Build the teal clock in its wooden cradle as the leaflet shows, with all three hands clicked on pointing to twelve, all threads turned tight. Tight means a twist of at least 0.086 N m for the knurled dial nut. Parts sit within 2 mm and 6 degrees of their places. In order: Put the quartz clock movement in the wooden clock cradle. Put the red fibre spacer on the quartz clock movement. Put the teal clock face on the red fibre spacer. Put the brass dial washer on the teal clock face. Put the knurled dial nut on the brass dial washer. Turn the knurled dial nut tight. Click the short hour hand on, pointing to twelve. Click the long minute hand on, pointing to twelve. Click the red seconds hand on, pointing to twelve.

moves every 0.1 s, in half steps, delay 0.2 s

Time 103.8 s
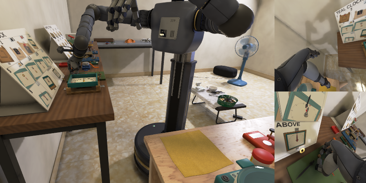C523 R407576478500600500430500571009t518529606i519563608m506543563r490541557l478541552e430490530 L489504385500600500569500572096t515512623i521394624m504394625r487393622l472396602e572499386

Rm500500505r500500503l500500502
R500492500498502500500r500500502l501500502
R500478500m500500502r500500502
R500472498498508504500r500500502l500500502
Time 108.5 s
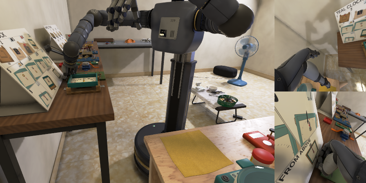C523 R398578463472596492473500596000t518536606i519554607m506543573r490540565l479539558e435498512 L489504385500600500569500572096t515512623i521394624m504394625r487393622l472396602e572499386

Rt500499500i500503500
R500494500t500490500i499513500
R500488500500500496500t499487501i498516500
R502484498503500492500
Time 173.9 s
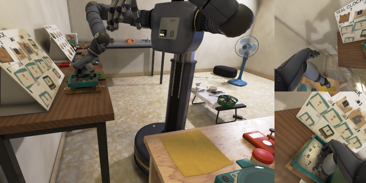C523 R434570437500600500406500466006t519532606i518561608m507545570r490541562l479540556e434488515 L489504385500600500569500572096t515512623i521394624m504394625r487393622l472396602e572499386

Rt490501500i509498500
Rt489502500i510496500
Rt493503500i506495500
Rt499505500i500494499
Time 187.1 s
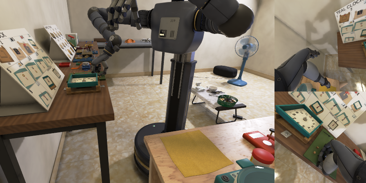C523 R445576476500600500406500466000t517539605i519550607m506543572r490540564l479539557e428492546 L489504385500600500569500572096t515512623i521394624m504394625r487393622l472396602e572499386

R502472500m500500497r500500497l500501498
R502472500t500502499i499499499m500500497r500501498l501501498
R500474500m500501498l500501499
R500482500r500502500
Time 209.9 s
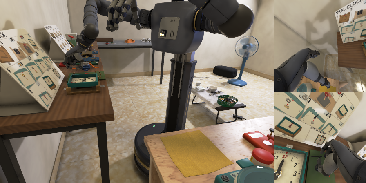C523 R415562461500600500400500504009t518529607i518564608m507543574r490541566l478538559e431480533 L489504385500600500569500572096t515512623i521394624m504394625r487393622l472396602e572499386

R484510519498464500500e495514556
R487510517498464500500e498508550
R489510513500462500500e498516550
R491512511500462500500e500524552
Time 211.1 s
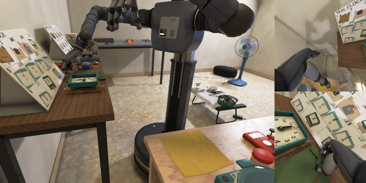C523 R409571468500600500428500431009t518529607i518564608m507543574r490541566l478539559e430491559 L489504385500600500569500572096t515512623i521394624m504394625r487393622l472396602e572499386

hold
hold
R500514500
R500526502
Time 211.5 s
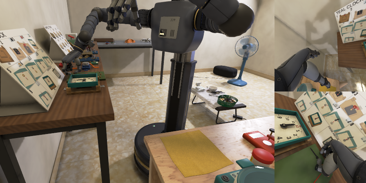C523 R409571468500600499429500430009t518529607i518564608m507543574r490541566l478539559e430492560 L489504385500600500569500572096t515512623i521394624m504394625r487393622l472396602e572499386

R500526502
R500516500
R500508500
hold
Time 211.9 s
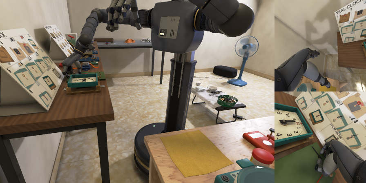C523 R409576468500600499429500430009t518529607i518564608m507543574r490541566l478539559e429494559 L489504385500600500569500572096t515512623i521394624m504394625r487393622l472396602e572499386

R500502500502500500500
hold
hold
Rt500504500i500496500
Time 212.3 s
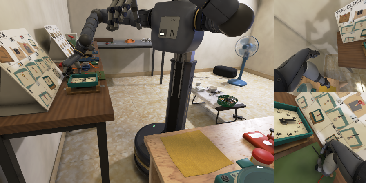C523 R409576468500600500429500430009t518529607i518564608m507543574r490541566l478539559e429494559 L489504385500600500569500572096t515512623i521394624m504394625r487393622l472396602e572499386

Rt499505500i500495500
Rt500504500
Rt500503500i501495500
hold
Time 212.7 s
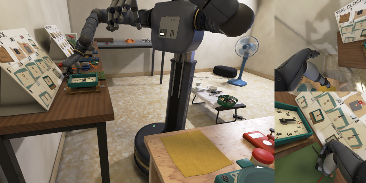C523 R409576468500600500429500430004t517533607i518561608m507543574r490541566l478539559e429494559 L489504385500600500569500572096t515512623i521394624m504394625r487393622l472396602e572499386

Rt500502500i501495500
Rt500502500i500495501
Rt500502500i500495500
Rt500499499i500499499
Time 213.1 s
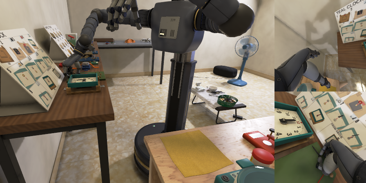C523 R409576468500600500429500430000t517536607i519556608m507543574r490541566l478539559e429494559 L489504385500600500569500572096t515512623i521394624m504394625r487393622l472396602e572499386

Rt501502497i501497497m500500498r500500499l501500499
R502502502m500500497r500500497l501500498
R500490500t500504499i500496499m500500497l501500497
R500478500t500505499m500500497r500500497
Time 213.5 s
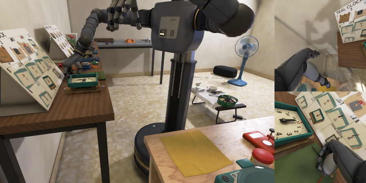C523 R409576468500600500429500430000t518535606i519555607m507543573r490541565l479539559e429494559 L489504385500600500569500572096t515512623i521394624m504394625r487393622l472396602e572499386

R500470500t500506498i501495498m500500497r500500497l500501498
R500472500t501507497i501494497m500500497l500501498
R500472500t501507496i501493496m500500497r500501498l500501498
R500476500
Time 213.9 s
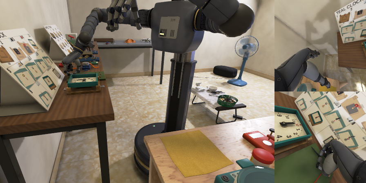C523 R409572468500600500429500430000t517536607i519555608m507544569r490541561l479540555e430493560 L489504385500600500569500572096t515512623i521394624m504394625r487393622l472396602e572499386

R500486500t501509495i502492495m500501498r500501498l500501498
hold
Rt501510495i502491495m500501498r500501498l500501498
hold
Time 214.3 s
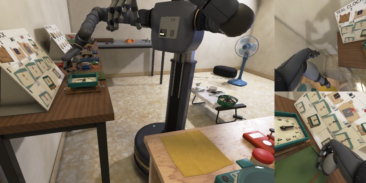C523 R409568468500600500429500430000t517536607i519555608m507544566r490542559l478541553e430491561 L489504385500600500569500572096t515512623i521394624m504394625r487393622l472396602e572499386

Ri501490494m500500498r500501498l501499502
Rl501499502
hold
Rl501499502
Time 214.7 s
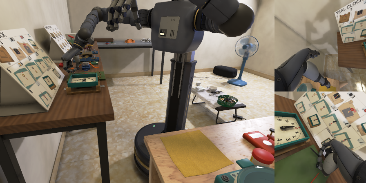C523 R409568468500600500429500430000t518536607i522555609m507545564r490543557l479541553e430491561 L489504385500600500569500572096t515512623i521394624m504394625r487393622l472396602e572499386

hold
hold
hold
hold
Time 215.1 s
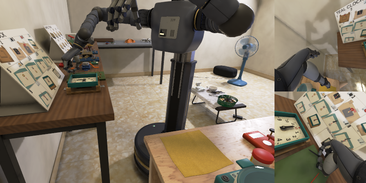C523 R409568468500600500429500430000t517536607i523555609m507545564r490543557l479540555e430491561 L489504385500600500569500572096t515512623i521394624m504394625r487393622l472396602e572499386

hold
hold
R500490498500516500500
R502482498500530500500
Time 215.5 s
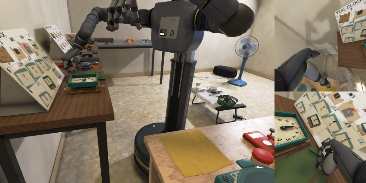C523 R409568468500600500429500430000t517536607i523555609m507545564r490543557l479540555e430491561 L489504385500600500569500572096t515512623i521394624m504394625r487393622l472396602e572499386

R504482494500536500500
R509484493500538500500
R511486489500538500500e495490459
R511488487500538500500e496490453
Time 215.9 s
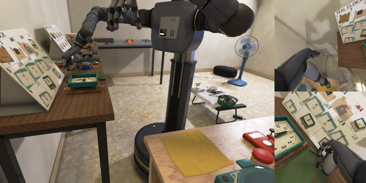C523 R410564467500600500414500450000t517536607i523555609m507545564r490543557l479540555e429490557 L489504385500600500569500572096t515512623i521394624m504394625r487393622l472396602e572499386

R513490483500538500500e496492451
R516492481500538500500e499490446
R518494479502538500500e499496442
R520494476502538500500e501498438
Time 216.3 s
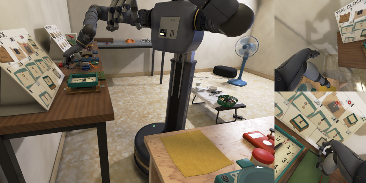C523 R412562464500600499404500473000t517536607i523555609m507545564r490543557l479540555e429489550 L489504385500600500569500572096t515512623i521394624m504394625r487393622l472396602e572499386

R524496474500538500500
R524500474500538500500
R522500474500538500500
R520500476502536500500
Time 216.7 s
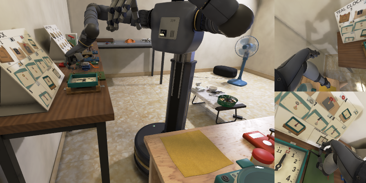C523 R417561459500600499400500501000t517536607i523555609m507545564r490543557l479540555e429488537 L489504385500600500569500572096t515512623i521394624m504394625r487393622l472396602e572499386

R520500476502536500500
R520500476500538500500
R520500476500538500500
R520500478500538500500
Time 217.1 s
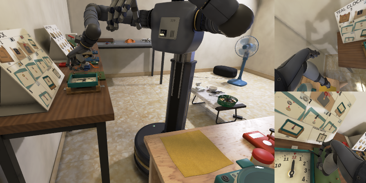C523 R422562453500600500405500532000t517536607i523555609m507545564r490543557l479540555e432490521 L489504385500600500569500572096t515512623i521394624m504394625r487393622l472396602e572499386

R522500478500538500500
R520500478500538500500
R520500476500536500500e524494450
R520500478500536500500e531476442
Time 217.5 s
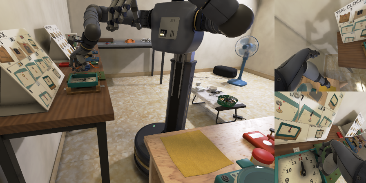C523 R426562449500600500417500555000t517536607i523555609m507545564r490543557l479540555e435492512 L489504385500600500569500572096t515512623i521394624m504394625r487393622l472396602e572499386

R520498476500538500500e533480447
R520498476500538500500e530498450
R520500478500538500500e530500456
R520502478500538500500e532502457
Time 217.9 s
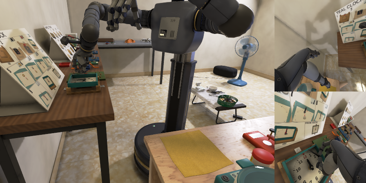C523 R431561443500600500438500579000t517536607i523555609m507545564r490543557l479540555e443489499 L489504385500600500569500572096t515512623i521394624m504394625r487393622l472396602e572499386

R520502478500538500500
R518506479500536498500
R513510485500532500500
R507514493500526500500
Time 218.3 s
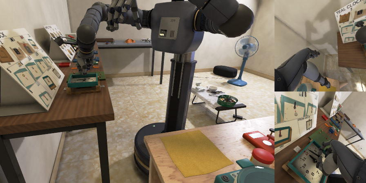C523 R435562438500600500463500593000t517536607i523555609m507545564r490543557l479540555e449492490 L489504385500600500569500572096t515512623i521394624m504394625r487393622l472396602e572499386

R502508498500516500500
hold
hold
R502500500
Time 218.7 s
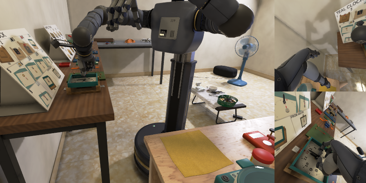C523 R436564437500600500475500597000t517536607i523555609m507545564r490543557l479540555e451495487 L489504385500600500569500572096t515512623i521394624m504394625r487393622l472396602e572499386

R500502500
R500506500
R500510500
R500512500
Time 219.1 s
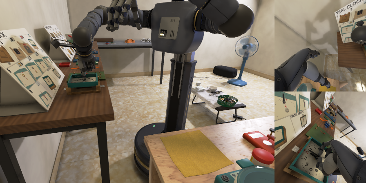C523 R436565437500600500475500597000t517536607i523555609m507545564r490543557l479540555e451495487 L489504385500600500569500572096t515512623i521394624m504394625r487393622l472396602e572499386

R500512500
R500508500
hold
hold
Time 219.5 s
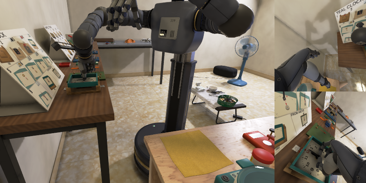C523 R436566437500600500475500597000t517536607i523555608m507545564r490543557l479540555e451496487 L489504385500600500569500572096t515512623i521394624m504394625r487393622l472396602e572499386

hold
R502502500
R502500500
R498500500
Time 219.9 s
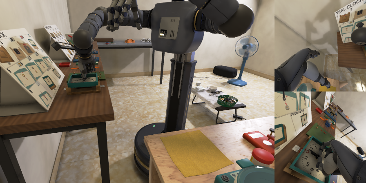C523 R436566437500600500475500597000t517536607i523555608m507545564r490543557l479540555e451496487 L489504385500600500569500572096t515512623i521394624m504394625r487393622l472396602e572499386

R496500500
R498500502
R500500504
R502500500
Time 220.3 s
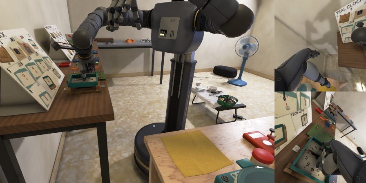C523 R435566437500600500475500597000t517536607i523554608m507545564r490543557l479540555e451496487 L489504385500600500569500572096t515512623i521394624m504394625r487393622l472396602e572499386

R503502494
R502502496
R502502502
R500502502
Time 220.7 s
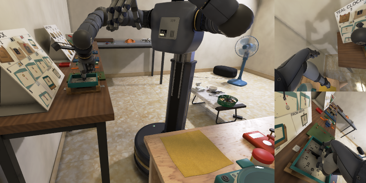C523 R436567437500600500475500597000t517536607i523555609m507545564r490543557l479540555e452496487 L489504385500600500569500572096t515512623i521394624m504394625r487393622l472396602e572499386

hold
hold
hold
R500500500500494500500
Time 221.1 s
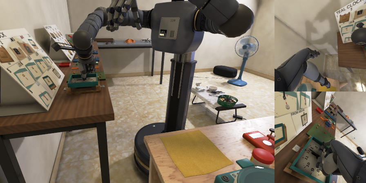C523 R436567437500600500475500597000t517536607i523554608m507545564r490543557l479540555e451496487 L489504385500600500569500572096t515512623i521394624m504394625r487393622l472396602e572499386

R500500500500488500500
R500500500500486500500
R500500502500488500500
R500504502
